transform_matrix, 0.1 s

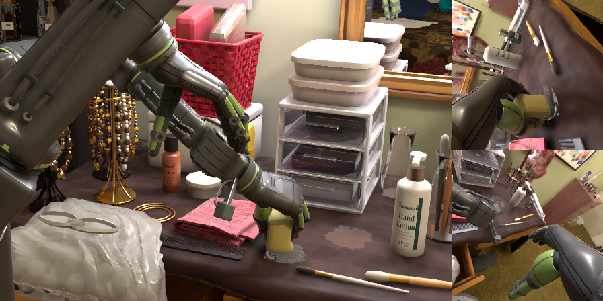R 355 67 1113, 0 0 -100, 100 0 0, 96, tips 15 -12 123, 21 106 124, 4 106 125, -13 107 122, -28 104 102. L 569 232 876, 25 41 -88, -91 40 -7, 23, tips 16 -24 125, 21 -62 126, 4 -61 126, -13 -56 122, -28 -57 109. Camera 97 -798 1410, 31 89 -32, 95 -32 2
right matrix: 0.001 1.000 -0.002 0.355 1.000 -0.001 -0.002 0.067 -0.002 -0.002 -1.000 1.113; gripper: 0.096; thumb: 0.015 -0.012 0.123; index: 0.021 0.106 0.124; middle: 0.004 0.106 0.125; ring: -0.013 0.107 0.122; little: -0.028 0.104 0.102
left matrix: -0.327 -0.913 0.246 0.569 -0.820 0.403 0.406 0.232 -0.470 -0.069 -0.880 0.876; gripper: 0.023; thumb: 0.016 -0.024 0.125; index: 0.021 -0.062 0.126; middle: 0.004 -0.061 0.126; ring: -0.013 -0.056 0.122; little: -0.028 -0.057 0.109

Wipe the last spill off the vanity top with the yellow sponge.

right matrix: 0.001 1.000 0.000 0.355 1.000 -0.001 -0.001 0.067 -0.001 0.000 -1.000 1.113
left matrix: -0.327 -0.913 0.246 0.563 -0.820 0.403 0.406 0.225 -0.470 -0.069 -0.880 0.888; gripper: 0.008; thumb: 0.016 -0.027 0.124; index: 0.021 -0.060 0.125; middle: 0.004 -0.060 0.125
